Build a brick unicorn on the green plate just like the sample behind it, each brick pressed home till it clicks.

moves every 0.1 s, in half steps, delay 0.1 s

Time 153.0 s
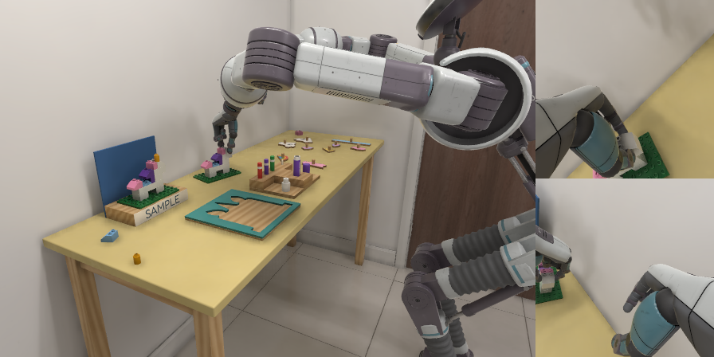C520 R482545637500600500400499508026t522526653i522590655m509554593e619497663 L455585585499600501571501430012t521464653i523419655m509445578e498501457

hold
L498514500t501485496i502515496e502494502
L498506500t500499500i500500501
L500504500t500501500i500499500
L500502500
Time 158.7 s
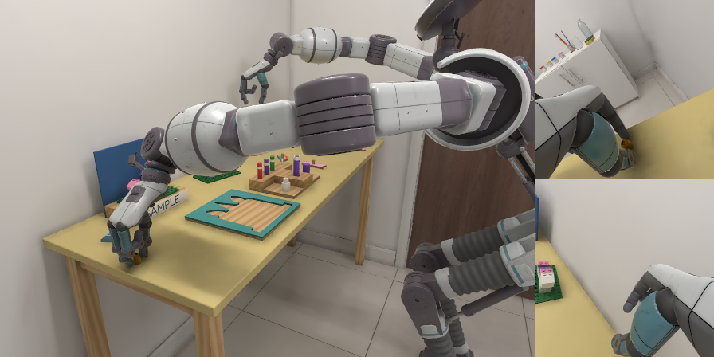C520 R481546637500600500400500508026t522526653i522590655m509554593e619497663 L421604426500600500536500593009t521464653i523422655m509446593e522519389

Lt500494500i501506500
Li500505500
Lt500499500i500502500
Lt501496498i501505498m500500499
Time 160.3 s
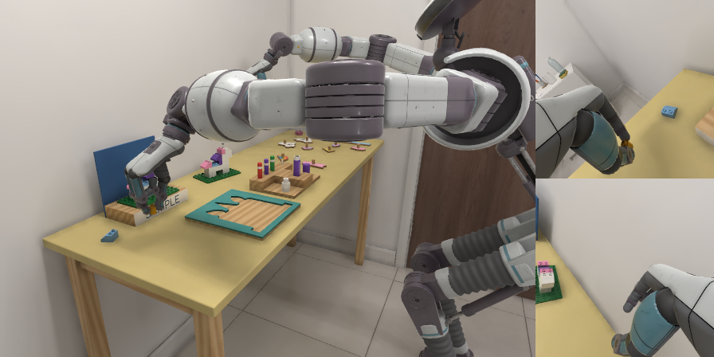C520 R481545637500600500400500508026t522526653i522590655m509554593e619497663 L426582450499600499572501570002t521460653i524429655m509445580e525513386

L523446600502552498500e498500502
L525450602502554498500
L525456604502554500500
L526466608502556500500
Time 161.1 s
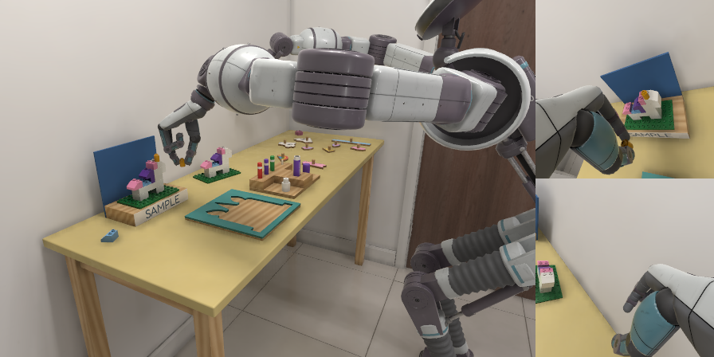C520 R481545637500600500400500508026t522526653i522590655m509554593e619497663 L436567493500600499600500500002t521460653i524429655m509444578e521510392

L526502612502558500500e475492539
L528502614502558500500e472492545
L528502614502560498500e472492547
L526502614502560498500e469492556
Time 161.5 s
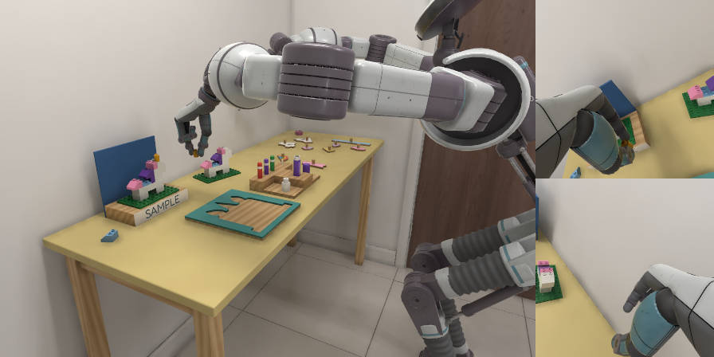C520 R481545637500600500400500508026t522526653i522590655m509554593e619497663 L441567516499600499592500460002t521460653i524429655m509444578e516507400

L526506614502560498500e468494560
L526510614502558498500
L526510614502558498500
L526512614502560498500e466508578
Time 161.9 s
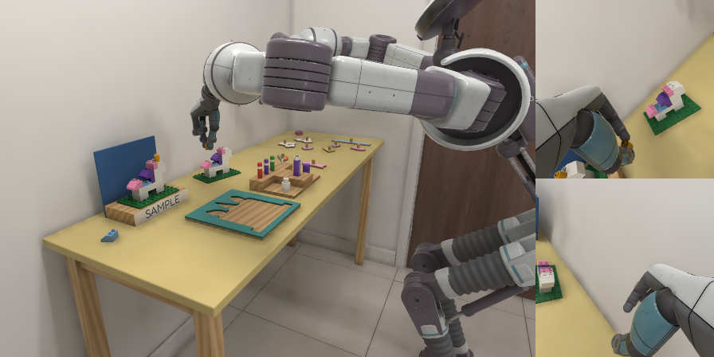C520 R481545637500600500400500508026t522526653i522590655m509554593e619497663 L446568539500600499568499427002t521460653i524429655m509444578e509506412

L526512614502560498500e465514586
L525512616502560498500e465520596
L525512616502558500500e467530603
L524512612502556500500e473528603
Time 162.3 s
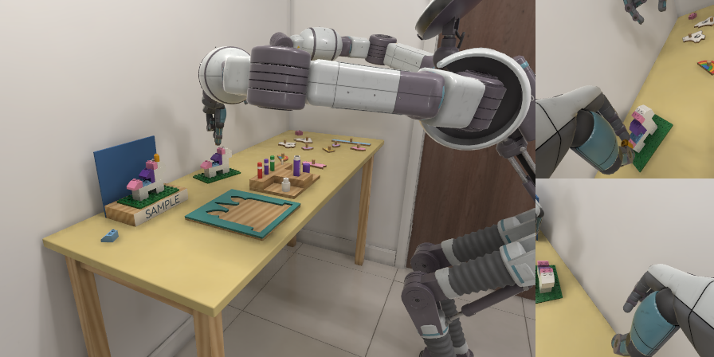C520 R481545637500600501400500508026t522526653i522590655m509554593e619497663 L451570562500600499532499405002t521460653i524429655m509444578e502508430

L525514602502552500500e477532604
L518518577502540500500e486526581
L512528548500526500500
L504520519500512500500
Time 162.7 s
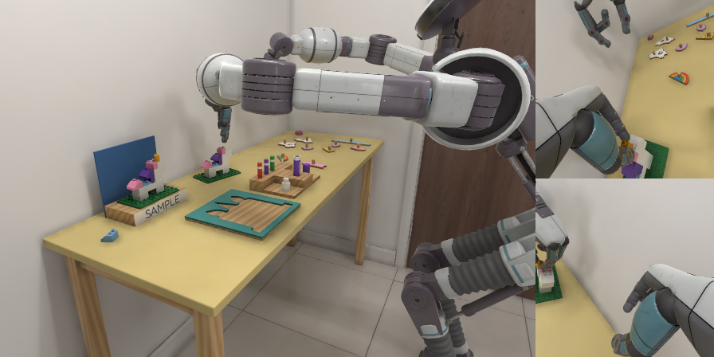C520 R481546637500600500400500508026t522526653i522590655m509554593e619497663 L455573580500600500500500400002t521460653i524429655m509444578e497514450

hold
hold
hold
hold
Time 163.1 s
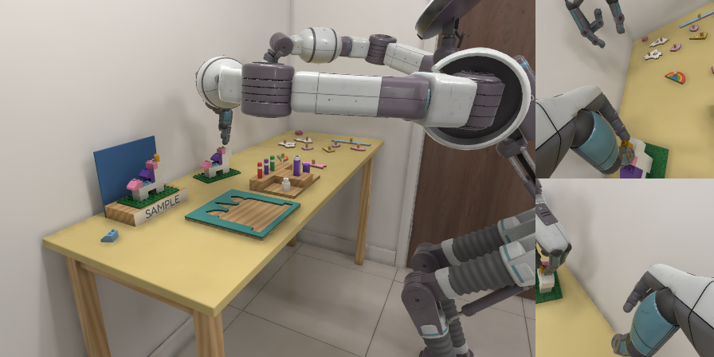C520 R481545637500600500400500508026t522526653i522590655m509554593e619497663 L456575582500600500497500400002t521460653i524429655m509444578e496516453

L498506502502498498500
L498510502504498499500
L496512501504496501500
L498510500504498501500
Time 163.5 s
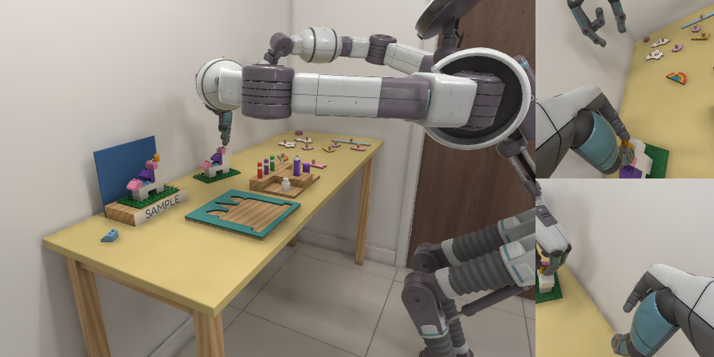C520 R481546637500600500400500508026t522526653i522590655m509554593e619497663 L455576582500600502498502400002t521460653i524429655m509444578e496517452

L498510502502498500500
L499510504
L499508506t502491498
L498508504
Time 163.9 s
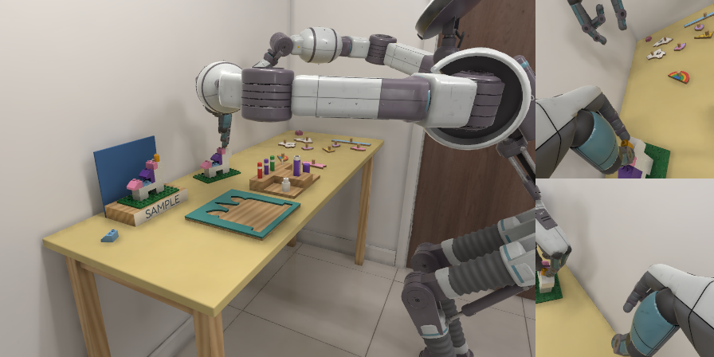C520 R481545637500600500400500508026t522526653i522590655m509554593e619497663 L455578582500600503500503400002t521460653i524429655m509444578e496518452

hold
hold
hold
L500504498
L499502496
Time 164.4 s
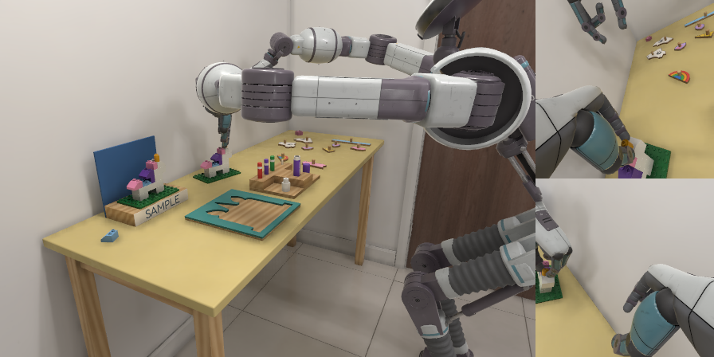C520 R481545637500600500400500508026t522526653i522590655m509554593e619497663 L455578583500600503499503400002t522460653i524429655m509444578e496519452

hold
hold
L500502498
hold
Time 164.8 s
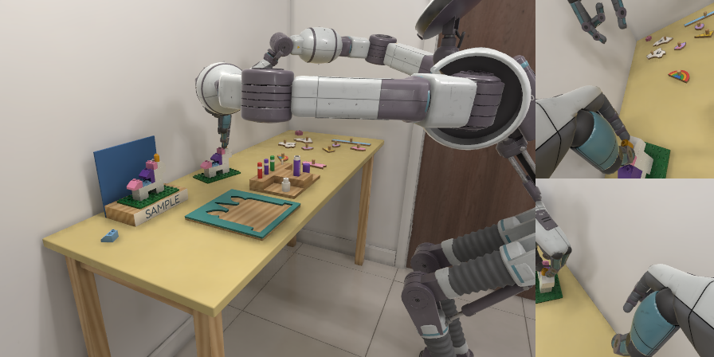C520 R481546637500600500400500508026t522526653i522590655m509554593e619497663 L455578582500600503499503400002t522459653i524429655m509444578e496519452

hold
hold
L500506500t502489497i502511497
L500510500t503484495i503516494m500500501
L500514500t503483495i503517494
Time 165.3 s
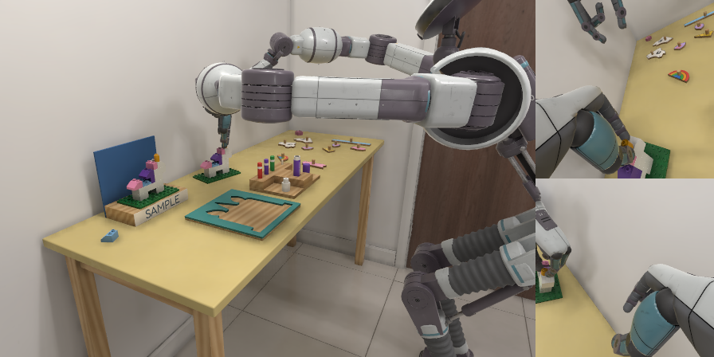C520 R481545637500600500400500508026t522526653i522590655m509554593e619497663 L455579582500600503499503400002t522459653i524429655m509444578e496519452

L500514500
L500512500
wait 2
L500508500t501491498i501509497
L500504500t500499500i500500501
L500502500t500501500i500499500
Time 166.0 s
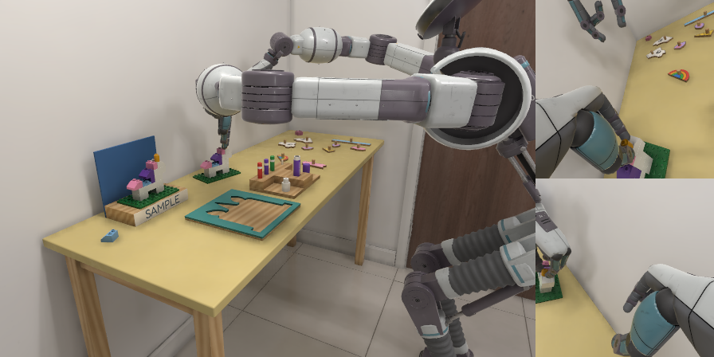C520 R481545637500600500400500508026t522526653i522590655m509554593e619497663 L455579582500600503500503400003t521460653i524428655m509444579e496519452

hold
L500500500t500501500i500500499
L500494500i500499500
L500474500t500505500i499495500m500500501e500484502
L499454496t500509500i498488500m500501506e503472494
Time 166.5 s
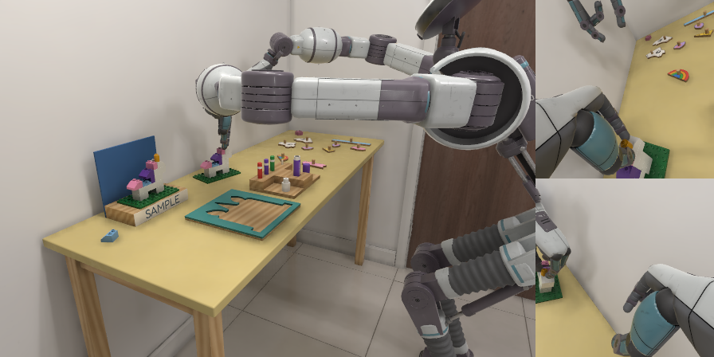C520 R481546637500600500400500508026t522526653i522590655m509554593e619497663 L455579582500600503499503400005t521461653i524427655m509444579e496519452

L499444474t500511500i498487500m500500506
L501446448t500511500i498488500m500503506
L500458419498500500500t501511500i499490499m500502505
L500468405t500511500i499490499m500501505e514488421
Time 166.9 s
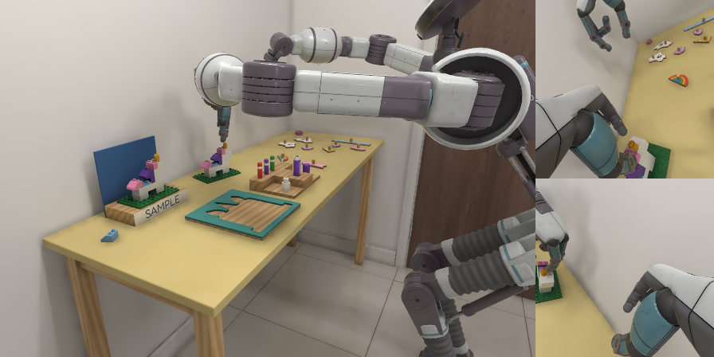C520 R481546637500600500400500508026t522526653i522590655m509554593e619497663 L455570577500600503500503400023t521472653i522413655m509446586e497515447

L499474399t500508500i499492500m500499505e519492414
L501476399498500498500t500503500e521494418
L500474403496500498500e524492422
L502480409
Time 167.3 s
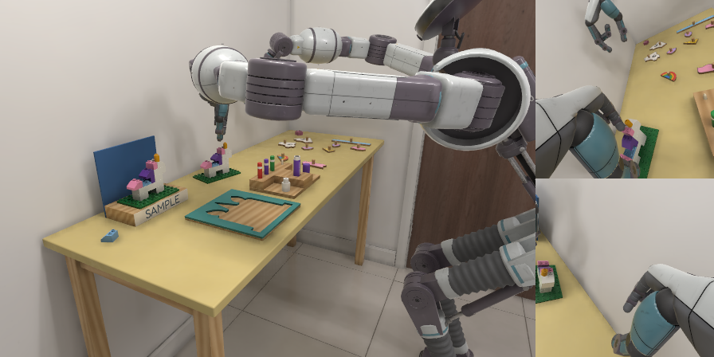C520 R481545637500600500400500508026t522526653i522590655m509554593e619497663 L455563558499600502500502400038t521483653i521402655m509446592e501513430

L499482431
L498490449
L499494476498500500500
L499498492
